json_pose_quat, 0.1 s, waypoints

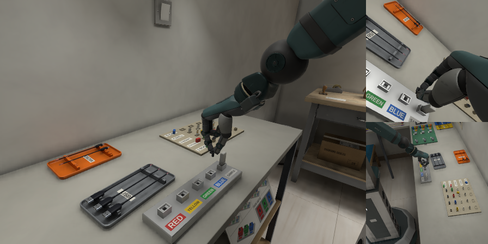R 22 -461 103, 0 0 -100, -11 -99 0, 0, tips 15 39 124, 16 56 125, 7 43 68. Base. Camera 423 -253 328, -75 -57 -35, -62 78 5
{"arm": {"position": [0.022, -0.461, 0.103], "rotation": [0.000, -0.998, 0.055, 0.001], "gripper": 0.000, "thumb": [0.015, 0.039, 0.124], "index": [0.016, 0.056, 0.125], "middle": [0.007, 0.043, 0.068]}, "base": [0.000, 0.000, 0.000]}

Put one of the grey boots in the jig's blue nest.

{"arm": {"position": [0.022, -0.460, 0.061], "rotation": [-0.030, -0.998, 0.064, -0.005], "thumb": [0.016, 0.043, 0.123], "index": [0.017, 0.052, 0.124], "middle": [0.007, 0.045, 0.065]}}
